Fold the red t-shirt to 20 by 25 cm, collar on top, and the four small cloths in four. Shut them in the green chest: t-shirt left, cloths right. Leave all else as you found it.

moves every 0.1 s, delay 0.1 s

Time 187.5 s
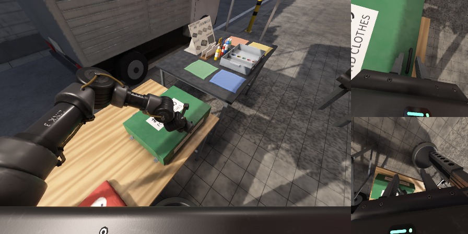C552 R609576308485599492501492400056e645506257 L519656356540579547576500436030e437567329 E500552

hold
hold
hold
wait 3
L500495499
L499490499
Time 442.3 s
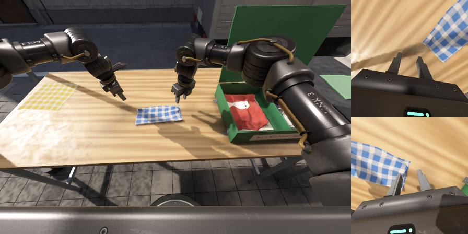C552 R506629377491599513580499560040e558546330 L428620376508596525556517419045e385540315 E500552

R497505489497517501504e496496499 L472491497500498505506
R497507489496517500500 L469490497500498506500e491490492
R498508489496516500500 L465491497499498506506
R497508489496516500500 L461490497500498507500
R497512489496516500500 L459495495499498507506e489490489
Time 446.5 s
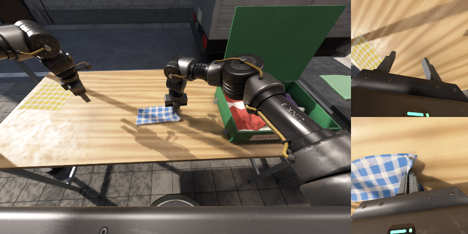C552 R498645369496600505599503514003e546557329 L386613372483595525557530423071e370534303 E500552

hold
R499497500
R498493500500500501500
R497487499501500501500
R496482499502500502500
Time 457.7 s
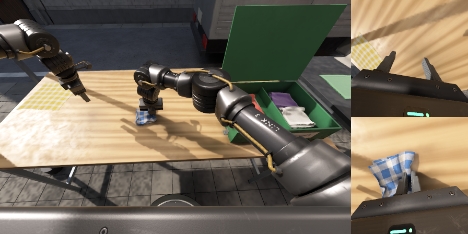C552 R467643365492597521599505513010e523562321 L385613372483595525557530423071e370533303 E500552

hold
R500493500500499500500
R500485500
R501474500500498501500
R503467498501497500500
R505461498503493499500
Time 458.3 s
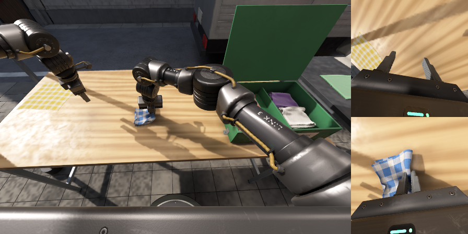C552 R467638365491597521599506515010e525559322 L386613372483595525557530423071e370533302 E500552

R507459498504490497500e514468506
R512457498505488496500e515456505
R517457497506487495500e519454504
R522460496506486494500e523455502
R525462497505487495500e524453499
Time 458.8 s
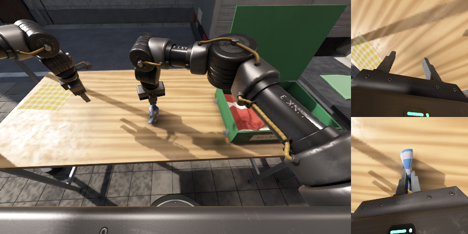C552 R472617364492596527595499532010e533541325 L386613372483595525557530423071e370534302 E500552

R527467497505487495500e524456497
R527472497505487494500e524461495
R529476497504488494500e523465494
R531478497504489494500e525470494
R535479498504489494500
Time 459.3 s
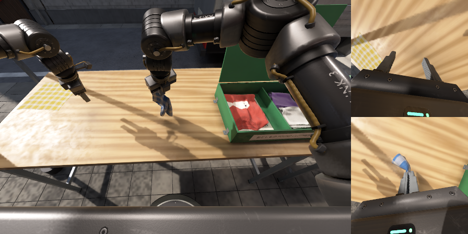C552 R485601362494594535584486552003e546520323 L386613372483595525557530423071e370533302 E500552

R538481498504488493500
R541483498503488493500
R543486498503489494500
R542489498503491495500e537487494
R537493498503492495500e532489493
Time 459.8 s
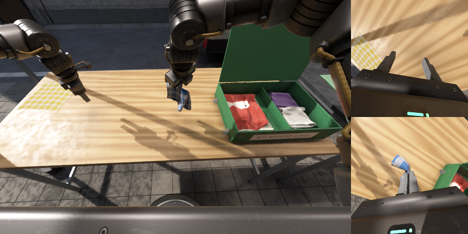C552 R505592361497591540570473566003e564510321 L386613372483595525557530423071e370533302 E500552

R529496499502493496500
R521498499501495497500
R511499500
hold
hold
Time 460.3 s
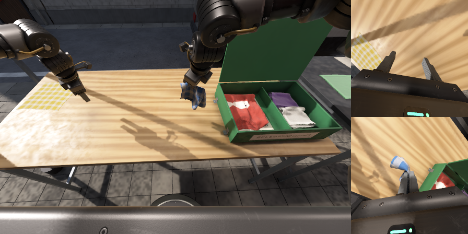C552 R518590361497590543561467572003e576507319 L385613372483595525557530423071e370533302 E500552

hold
hold
hold
hold
hold
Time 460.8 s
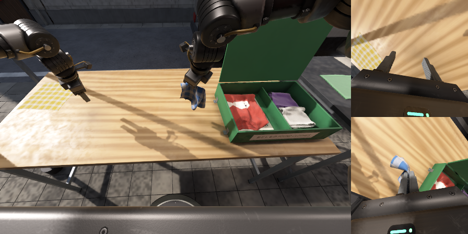C552 R518590361498590543561467572003e576507319 L386613372483595525557530423071e370533302 E500552

hold
R509498499501498498500
R519496499502496496500
R531493500503494495500
R538492500504492494500
R545491500504491493500e537493486
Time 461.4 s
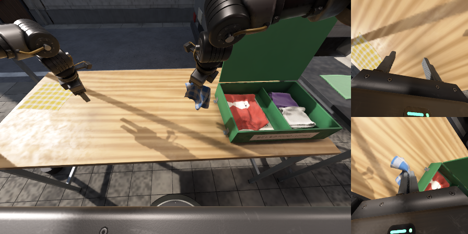C552 R525588361499589545556463574003e581506317 L386613372483595525557530423071e370533302 E500552

R548492500504491492500e539493484
R550493499504490491500e541496482
R550494500505490491500e542500482
R550496500504491492500e542504481
R550497500503492493500e542506479
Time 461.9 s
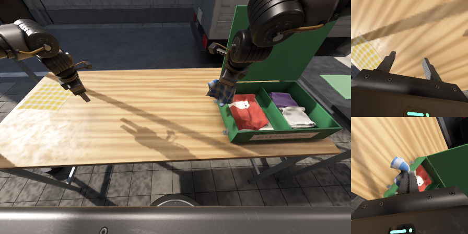C552 R549584361503585552537451579003e601504309 L386613372483595525557530423071e370533302 E500552

R550498499502493493500
R549498499501493493500
R549498500501493493500
R550498500501492493500
R550498500501492493500e535513471
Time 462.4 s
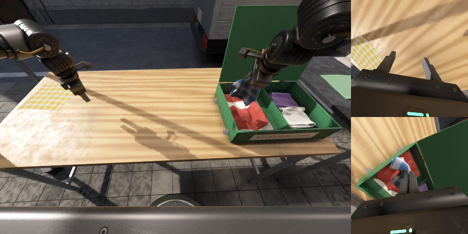C552 R574583361506583556520444581003e622509298 L386613372483595525557530423071e370533302 E500552

R549498500502493493500
R549498500502493492500
R549499499501493493500
R550500499501494494500
R551500499500495495500
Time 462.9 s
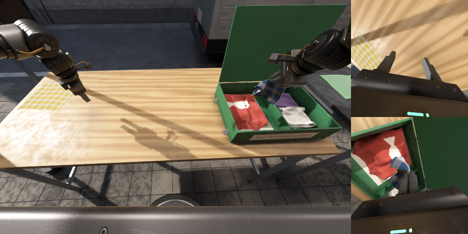C552 R599583361508581558502441581003e640518283 L386613372483595525557530423071e370533302 E500552

R552501499500496495500e520517472
R553502499499497496500e517516473
R554504499499498497500e515518476
R553506499499499497500e513518479
R551508499499499497500e510515483
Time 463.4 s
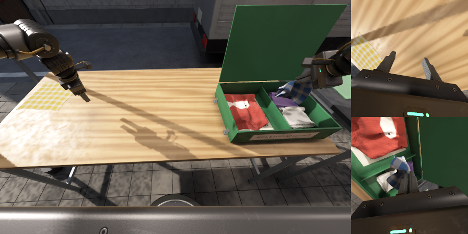C552 R626583361510581558492442581003e650528268 L386613372483595525557530423071e370533303 E500552

R548509499499498497500
R543510500498498497500
R537513501497499497500e503513498
R529520502496500498500e501510503
R521528502495501499500
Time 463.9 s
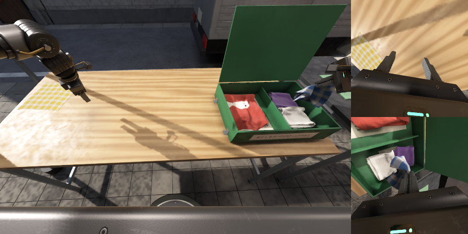C552 R649589361512582556487445583003e654535263 L385613372483595525557530423071e370534303 E500552

R514527503495501499500
R509521502496501499500
R504510501
R501503500499500500500
hold
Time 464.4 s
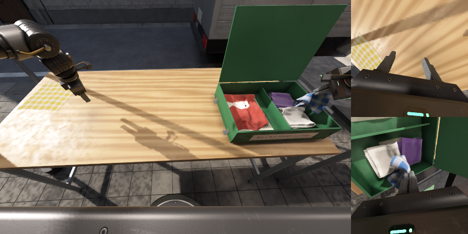C552 R656600361513586550487452587003e653537266 L385613372483595525557530423071e370534302 E500552

hold
hold
hold
R499500500500500502500
R498500500499500505500
R498501501498500510500
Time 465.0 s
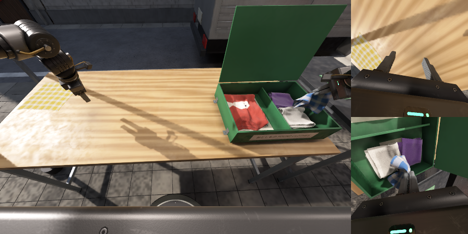C552 R656600362511586549488452587003e653537267 L386613372483595525557530423071e370534302 E500552

R498502502497500513500
R499504502497500513500
R499505503497500513500
R498507504497500512500
R499508505497500510500
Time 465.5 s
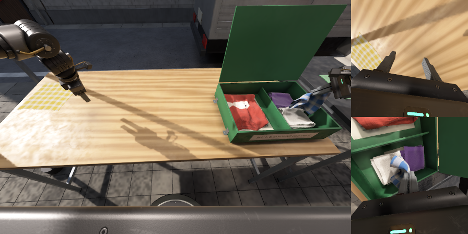C552 R656602363492589545498455589003e652537270 L385613372483595525557530423071e370534303 E500552

R499508505498500507500
R499506504498500504500
R500503502499500502500
R500500500
hold
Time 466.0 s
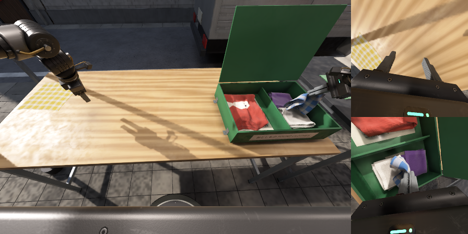C552 R655605365484590542502458591003e649537276 L385613372483595525557530423071e370534302 E500552

hold
hold
hold
hold
hold
R500500494498500500500
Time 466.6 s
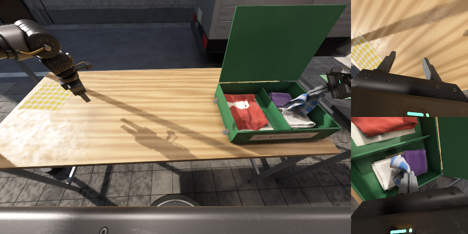C552 R655605365484589542502458591003e649537276 L385613372483595525557530423071e370534302 E500552

R501501489497499500500
R501504488495499500500
R501507492494499500500
R500511499495499500500
R500514506
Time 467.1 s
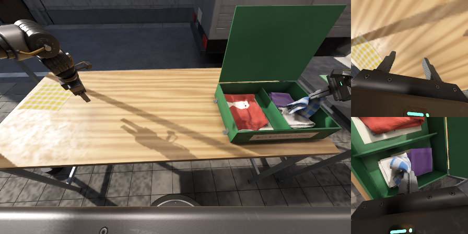C552 R656607361484592535501465594003e649537277 L385613372483595525557530423071e370534303 E500552

R500513513
R500509517501500500500
R499507520
R499507519502501500500
R499507519
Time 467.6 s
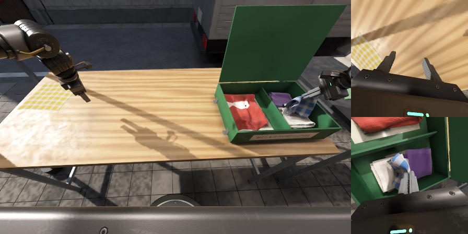C552 R655613368483592535501465594003e645539285 L385613372483595525557530423071e370534303 E500552

R500508518502500500500
R500508518502500500500
R499509517
R499509517502501500500
R499510517503501499500
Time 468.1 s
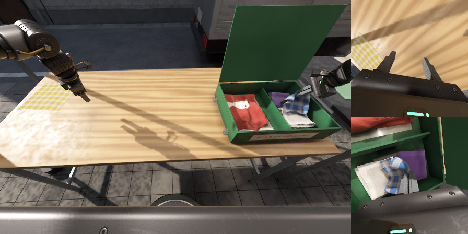C552 R655617377483591537502462593003e639542294 L385613372483595525557530423071e370534302 E500552

R499510516503500499500
R499510516503500499500
R500510515e492506511
R499510513502501499500e493506508
R500506509502500499500e495506506
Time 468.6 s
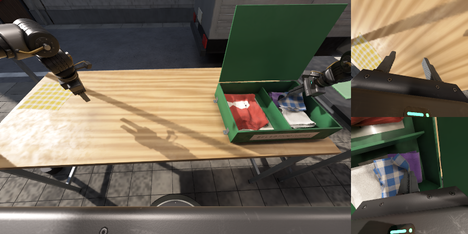C552 R655621385485590541502459591003e634545300 L385612372483595525557530423071e370532302 E500552

R500503506
R500504502501500500500
R500501502
hold
R500499500
